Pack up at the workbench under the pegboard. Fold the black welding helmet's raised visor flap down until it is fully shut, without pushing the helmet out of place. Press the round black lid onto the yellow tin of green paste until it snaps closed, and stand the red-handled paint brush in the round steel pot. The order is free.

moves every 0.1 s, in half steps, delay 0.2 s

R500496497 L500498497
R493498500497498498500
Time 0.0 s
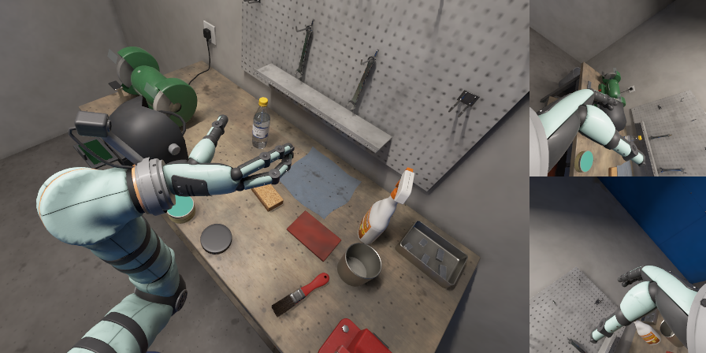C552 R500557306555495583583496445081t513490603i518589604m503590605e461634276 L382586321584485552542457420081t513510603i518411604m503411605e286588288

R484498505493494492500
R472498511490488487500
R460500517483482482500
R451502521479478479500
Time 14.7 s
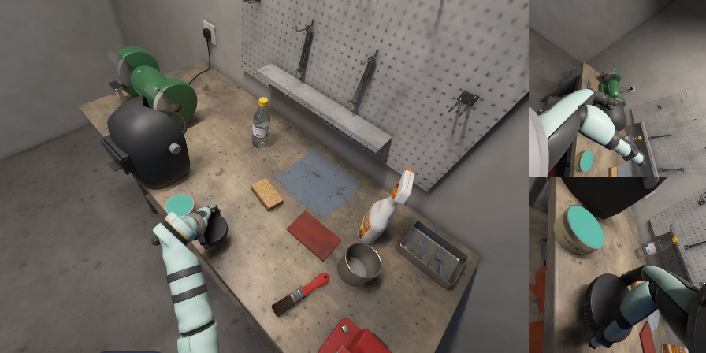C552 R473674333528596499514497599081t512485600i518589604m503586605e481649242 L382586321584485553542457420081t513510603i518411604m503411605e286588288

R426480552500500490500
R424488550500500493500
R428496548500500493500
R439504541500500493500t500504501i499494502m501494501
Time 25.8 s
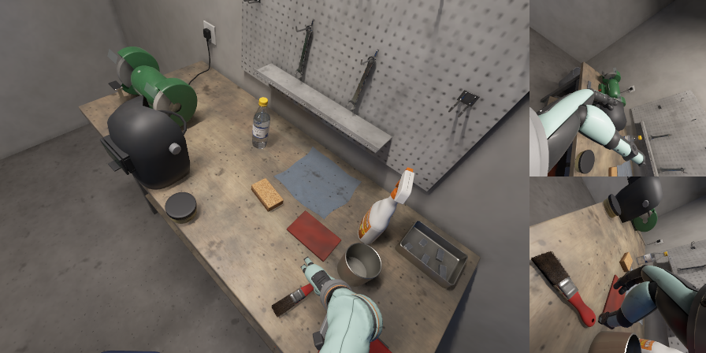C552 R545664293527594521447497585046t513510605i518569606m503569605e507625206 L383586321584485552542457420081t513510603i518411604m503411605e286588288

R506538505492500511500t500511499i499493500m500496500
R514562511487500518500t500502500i500498500m500498500
R518578513486500519500t500510499i500493499m500496499
R511568508489500514500t500498500i500501500m500499500
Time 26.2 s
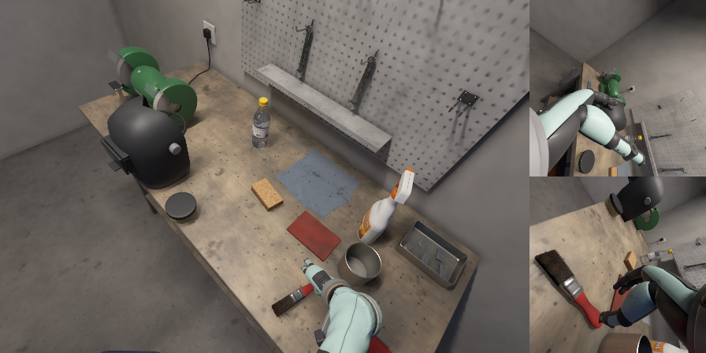C552 R546671294521596517447497585039t513514604i518565606m503567605e507626210 L382586320584485553542457420081t513510603i518411604m503411605e286588288

R503552502495502506500
R498536499497502500500
R495524496498500499500
R497510498
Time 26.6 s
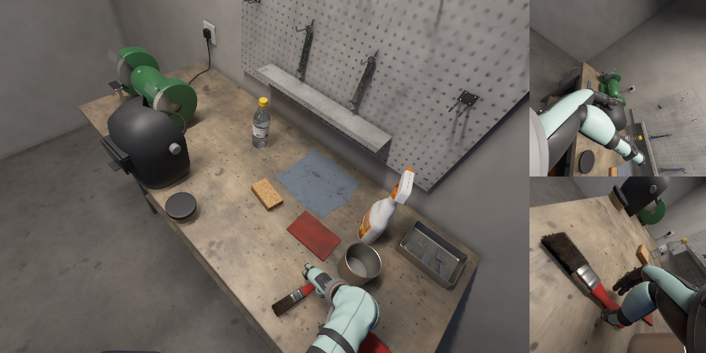C552 R548686296512599510447498585038t513515604i518565606m503566605e505629224 L383586321584486553542457420081t513510603i518411604m503411605e286588288

Rt500499500
hold
hold
Rt500502500i501497500m500497500
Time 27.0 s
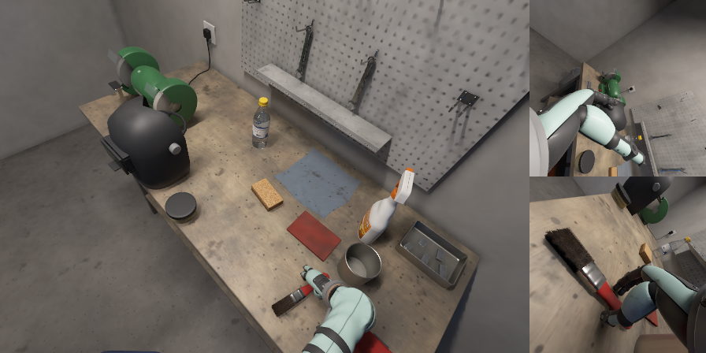C552 R548688296512599510447498585039t512514604i517565605m503566605e504630227 L382586320584485553542457420081t513510603i518411604m503411605e286588288

Rt500505500i500495500m500495500
hold
Ri500495500m500495500
Rt500504500i500494500m500495500
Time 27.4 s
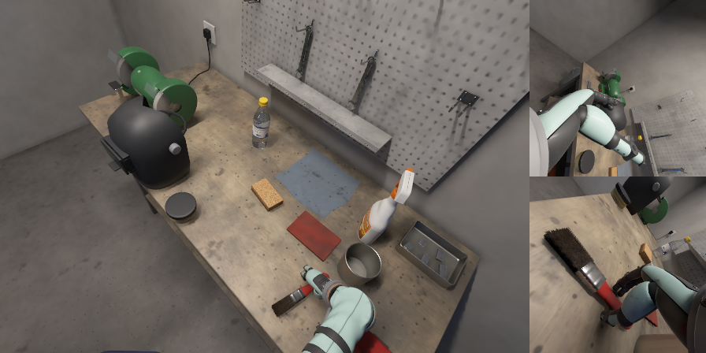C552 R548688296512599510447498585036t512515604i518565606m503562605e504630227 L382586321584485553542457420081t513510603i518411604m503411605e286588288

Rt500504500m500495500
Rt500504500i500493499m500495500
Rt500504500i500492499m500495500
Rt500504500m500495500
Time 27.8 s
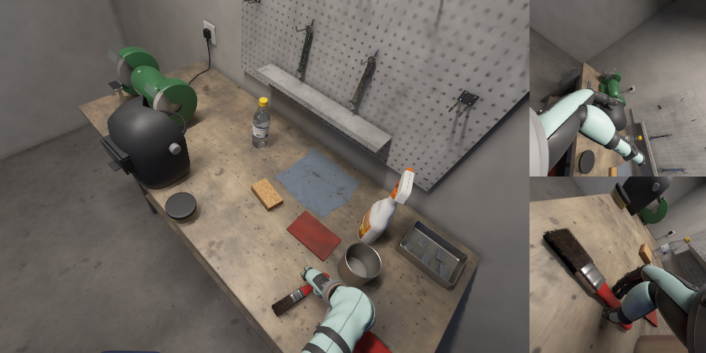C552 R547688297512599510447498585028t512520604i517563606m503557605e504630227 L382586321584485553542457420081t513510603i518411604m503411605e286588288

Rt500504500i500495500m500495500
Rt500499500i500495500m500500499
Rm500500499
R500504497i500495500
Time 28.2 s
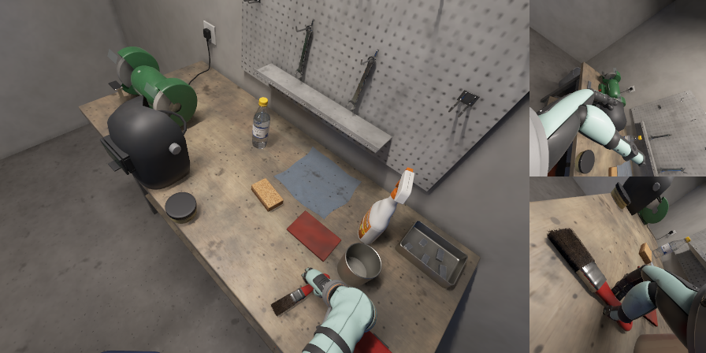C552 R548688296512599510447498585020t512522605i517557605m503553606e504630227 L382586320584485552542457420081t513510603i518411604m503411605e286588288

Ri500494500
hold
Ri500493499
Ri500491499
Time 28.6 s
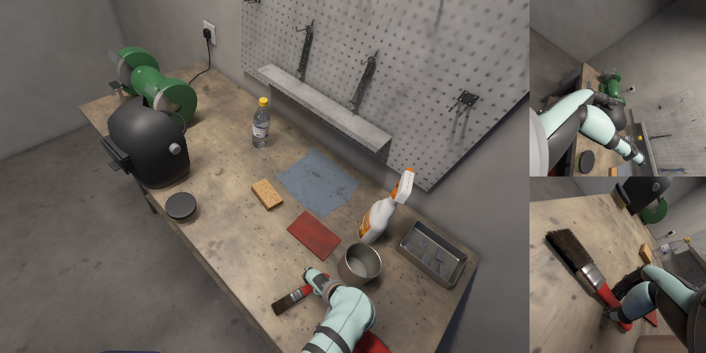C552 R547688297512599510447498585021t512520604i517554606m503554605e504630227 L382586321584485553542457420081t513510603i518411604m503411605e286588288

hold
Rt500502500i500496499
Rt501507499i500494498m500499500
Rt501512497i500491496m500497499
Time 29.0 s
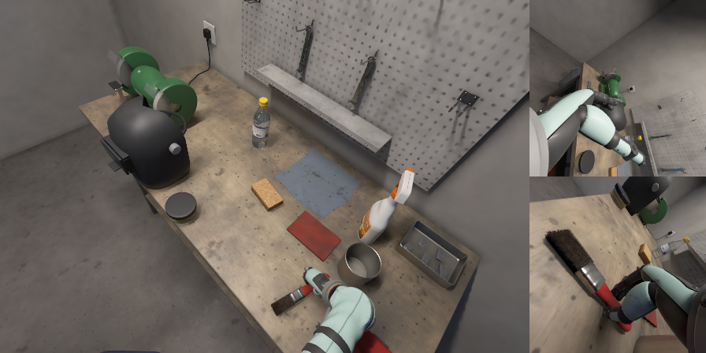C552 R547688297512599510447498585020t512520604i517552607m503554605e504630227 L382586321584485553542457420081t513510603i518411604m503411605e286588288

Rt501513497i500489496m501496499
R501502496
R499484494i500488496m500495498
R501462496500500497500
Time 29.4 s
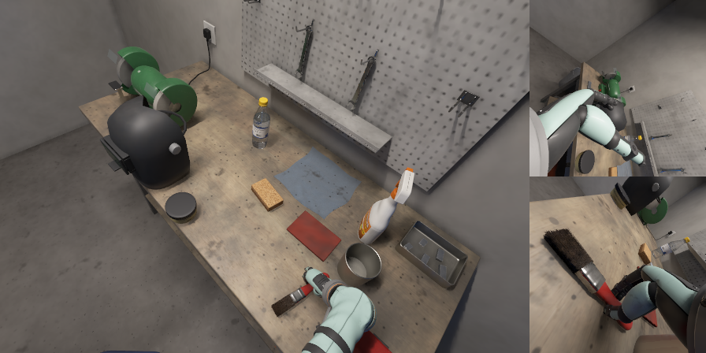C552 R547688297512599510447498585017t513523604i518552606m503553605e504630227 L382586321584485553542457420081t513510603i518411604m503411605e286588288

R508432499503504490500t501510498i499491497m500496499
R513412502503508482500t501509498i499493498m500498500
R519412504505512474500t501511497i499492497m500497499
R526418505506514469500t501512497
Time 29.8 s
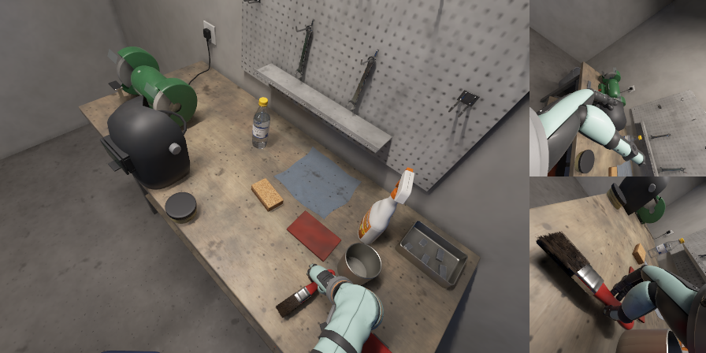C552 R550678296518598510449500586017t512522605i518550606m503552605e506627222 L383586321584486552542457420081t513510603i518411604m503411605e286588288

R528422506507514468500t502513497i500490497
R530426507505514466500
R530428507505514466500
R528428506508514466500
